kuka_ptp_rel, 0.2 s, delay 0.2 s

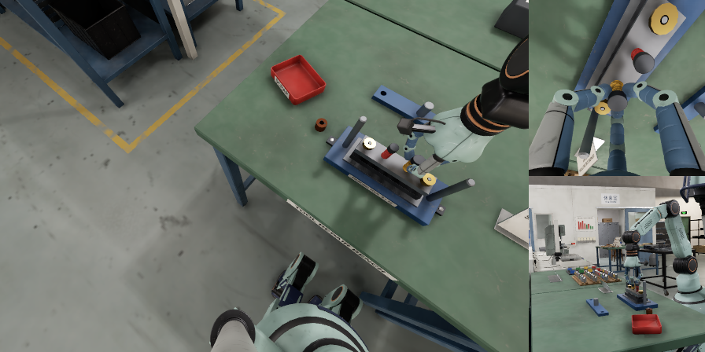R joints -17 3 109 -4 57 18, 380 116 103, -1 0 -100, 100 1 -1, 16, tips 0 -16 146, 15 8 146, -13 8 146. Torso joints 160. Base. Camera 25 245 534, 28 23 -93, 62 -78 0

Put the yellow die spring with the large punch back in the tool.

PTP_REL {A1 0.42, A2 0.08, A3 -0.03, A4 0.09, A5 -0.08, A6 -0.46}
GRIP(0.9)
